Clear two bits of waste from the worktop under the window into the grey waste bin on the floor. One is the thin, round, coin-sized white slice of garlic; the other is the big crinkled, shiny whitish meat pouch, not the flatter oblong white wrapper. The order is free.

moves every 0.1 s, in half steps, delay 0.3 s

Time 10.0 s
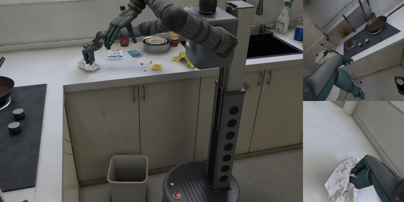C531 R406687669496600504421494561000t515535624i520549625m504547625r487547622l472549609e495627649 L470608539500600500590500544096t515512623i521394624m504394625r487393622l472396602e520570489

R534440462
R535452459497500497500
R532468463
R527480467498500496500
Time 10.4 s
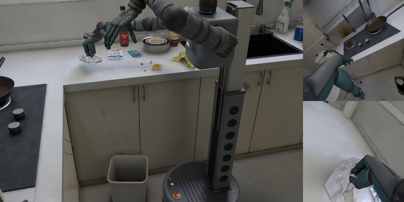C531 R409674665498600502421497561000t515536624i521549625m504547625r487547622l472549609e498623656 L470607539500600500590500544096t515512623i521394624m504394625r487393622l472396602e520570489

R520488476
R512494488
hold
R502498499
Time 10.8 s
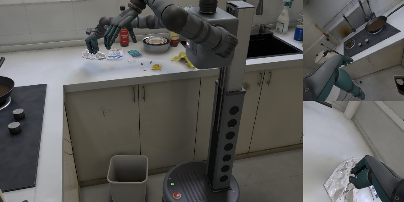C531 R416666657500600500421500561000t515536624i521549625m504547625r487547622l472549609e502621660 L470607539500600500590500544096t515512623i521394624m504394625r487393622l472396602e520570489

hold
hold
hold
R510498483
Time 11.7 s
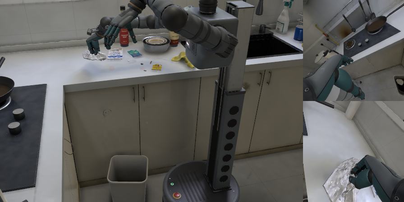C531 R418665653500600500421500561000t515536624i521549625m504547625r487547622l472549609e503621661 L470608539500600500590500544096t515512623i521394624m504394625r487393622l472396602e520570489

R542506409500492500500
R545512407499490498500
R547516406497490499500
R546522409500490500500
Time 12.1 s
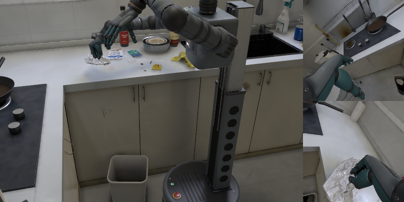C531 R426666637500600500418499557000t515536624i521549625m504547625r487547622l472549609e503622661 L470608539500600500590500544096t515512623i521394624m504394625r487393622l472396602e520570489

R547528411500490500500
R548534413500490500500
R546544420500490500500e489532463
R546556429499490498500e494532466
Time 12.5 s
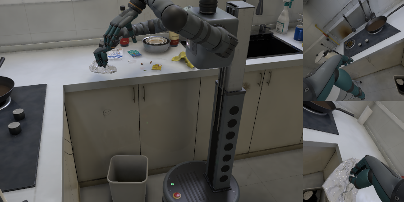C531 R435670617500600500414500550000t515536624i521549625m504547625r487547622l472549609e501628656 L470607539500600500590500544096t515512623i521394624m504394625r487393622l472396602e520570489

R544568440499490498500e502538469
R541578452500490500500e511540474
R536590472498492501500e518536486
R530596489498492501500
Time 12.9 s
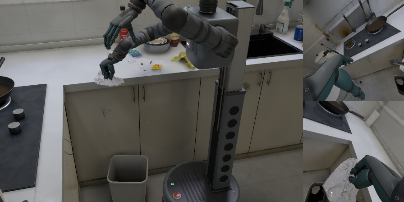C531 R445680599500600500410500544000t515536624i521549625m504547625r487547622l472549609e499635649 L470607539500600500590500544096t515512623i521394624m504394625r487393622l472396602e520569489

R525598502500490500500
R521598509500490500500
R518598512500490500500
R518600512501490502500e520524491
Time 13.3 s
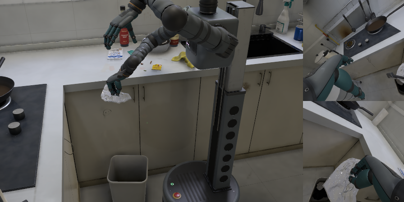C531 R453699592500600500407500538000t515536624i521549625m504547625r487547622l472549609e503643645 L470608539500600500590500544096t515512623i521394624m504394625r487393622l472396602e520570489

R518600512499490503500e517524484
R518598512498492501500e517526480
R517596510500494500500
R517594510500494500500
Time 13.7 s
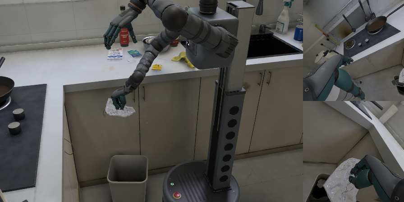C531 R457722595500600500405500530000t515536624i521549625m504547625r487547622l472549609e508649644 L470607539500600500590500544096t515512623i521394624m504394625r487393622l472396602e520570489

R515586509
R512576508
R511564506
R509556507
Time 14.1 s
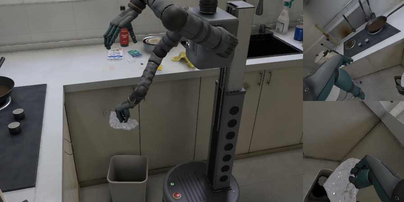C531 R460744597500600499403500524000t515536624i521549625m504547625r487547622l472549609e512656638 L470608539500600500590500544096t515512623i521394624m504394625r487393622l472396602e520570489

R507544506
R506532504
R503516501
R500504500
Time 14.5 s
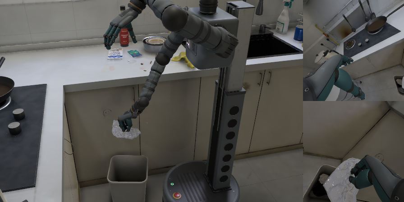C531 R463760598500600499403500524000t515536624i521549625m504547625r487547622l472549609e516662628 L470607539500600500590500544096t515512623i521394624m504394625r487393622l472396602e520570489

hold
hold
hold
R503498501
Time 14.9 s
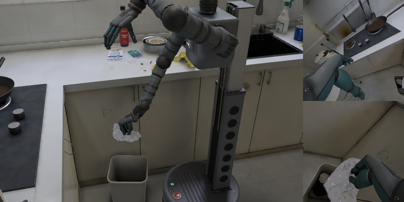C531 R463764599500600499403500524000t515536624i521549625m504547625r487547622l472549609e517663622 L470607539500600500590500544096t515512623i521394624m504394625r487393622l472396602e520570489

R503500501 L502502499
R503506501e494504496 L502506499e498508501
R502514499e494514496 L504514498e500518500
R500522500e497524497 L504522498e500526500
R502530499e499532498 L502530499e498534501
R502536499e498538496 L502538499e498540501
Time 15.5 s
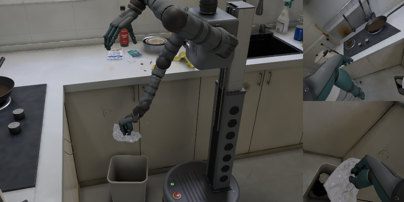C531 R463766599500600499403500524000t515536624i521549625m504547625r487547622l472549609e516664622 L470609539500600500590500544096t515512623i521394624m504394625r487393622l472396602e520570489

R502544499e499542487 L503544501e497544499
R500550500e501544476 L504550500e497546499
R500544500e500542485 L504546498e497544499
R502536499e499538498 L502538499e500540500
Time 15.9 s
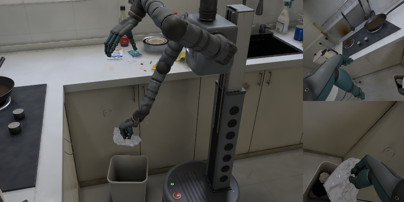C531 R463773599500600499403500524000t515536624i521549625m504547625r487547622l472549609e516670622 L470617539500600500590500544096t515512623i521394624m504394625r487393622l472396602e520577489

R502536499e498538501 L502536499e498540501
R503538501e499540498 L502538499e498542501
R501538502e500540496 L502540499e498542501
R502538499e498540496 L502538499e498540501
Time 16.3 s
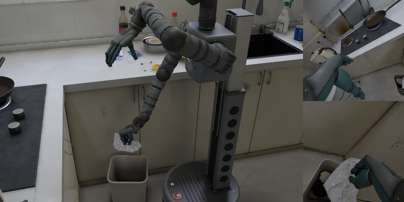C531 R463783599500600499403500524000t515536624i521549625m504547625r487547622l472549609e516680619 L470627539500600500590500544096t515512623i521394624m504394625r487393622l472396602e520587489

R502538499e498540496 L504538500e498542501
R500536500e499540498 L504538500e498540501
R502536499e500540500 L502538499e500540500
R502540499e498540496 L502540499e498542501
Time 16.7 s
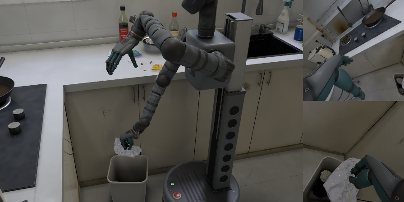C531 R463792599500600499403500524000t515536624i521549625m504547625r487547622l472549609e516688619 L470635539500600500590500544096t515512623i521394624m504394625r487393622l472396602e520595489

R503540501e499540498 L502538499e498542501
R500540500e500540496 L502540499e498542501
R500538500e499540498 L503540501e498542501
R502538499e498540496 L503540501e498542501
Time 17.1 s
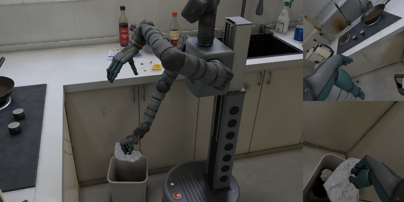C531 R463801599500600499403500524000t515536624i521549625m504547625r487547622l472549609e516697619 L470644539500600500590500544096t515512623i521394624m504394625r487393622l472396602e520604488

R503538501e498540496 L502538499e500540500
R502536499e500540500 L502538499e500540500
R500536500e499540498 L504538498e500542500
R501538502e500540494 L504538498e498542501
